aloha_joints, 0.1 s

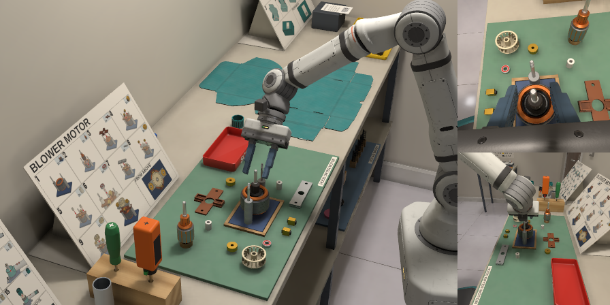R joints 15 17 112 52 63 -120, 548 36 141, 18 68 -71, 97 -25 0, 40. Torso joints 344. Camera 421 1345 1067, 12 -82 -55, -99 -14 0
[0.253, 0.296, 1.963, 0.912, 1.101, -2.099, 0.36, 0.344]

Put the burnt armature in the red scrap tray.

[0.253, 0.341, 1.996, 0.946, 1.054, -2.169, 0.36, 0.344]
